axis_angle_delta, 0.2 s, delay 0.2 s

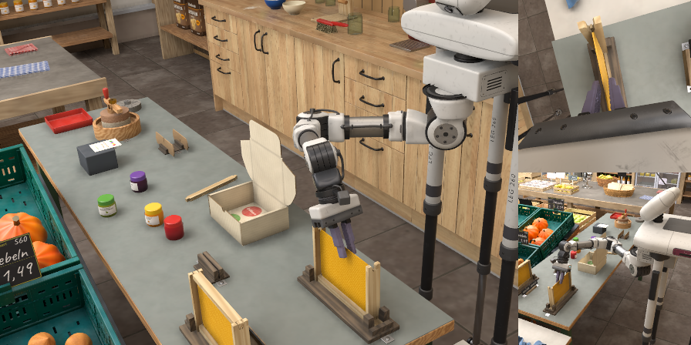R 701 171 157, 0 42 -91, 100 0 0, 16. Base. Camera 1434 1174 988, -41 -79 -45, -87 49 -7

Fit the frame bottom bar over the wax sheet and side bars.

gripper: 2.5
base: 0.0 0.0 0.0
